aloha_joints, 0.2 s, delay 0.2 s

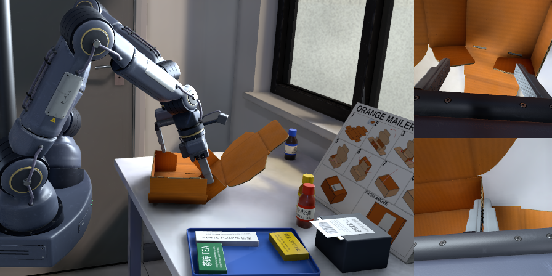R joints -28 32 -1 102 -43 44 57, 503 -59 874, 37 -4 -93, -4 -100 2, 2. L joints -6 14 11 113 -35 50 -52, 433 163 897, 25 1 -97, -97 -1 -25, 100. Torso joints 400. Base. Camera 389 -1244 1328, 8 96 -28, 100 -7 5
[-0.113, 0.248, 0.198, 1.975, -0.612, 0.871, -0.914, 0.91, -0.490, 0.560, -0.016, 1.774, -0.755, 0.767, 0.988, 0.02, 0.400, 0.000, 0.000, 0.000]

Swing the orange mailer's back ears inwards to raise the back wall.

[-0.113, 0.245, 0.190, 2.003, -0.640, 0.825, -0.890, 0.91, -0.940, 0.570, -0.386, 2.084, -1.393, 0.566, 1.855, 0.00, 0.399, 0.000, 0.000, 0.000]
